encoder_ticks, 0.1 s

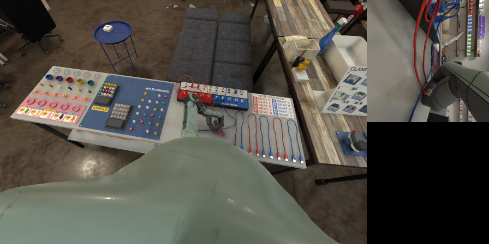R joints -10 21 63 -56 -107 48, 516 -105 16, -63 -39 -67, 49 -87 5, 2, tips 19 40 149, 22 70 150, 8 52 81, -13 49 72. Torso joints 630. Base. Camera 93 14 861, 45 11 -88, 23 -97 0
1938,2289,2766,1413,825,2598,2,19,40,149,22,70,150,8,52,81,-13,49,72,630,0,0,2048

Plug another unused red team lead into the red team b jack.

1938,2287,2778,1410,820,2590,0,20,47,147,23,63,148,8,53,78,-13,50,69,630,0,0,2048
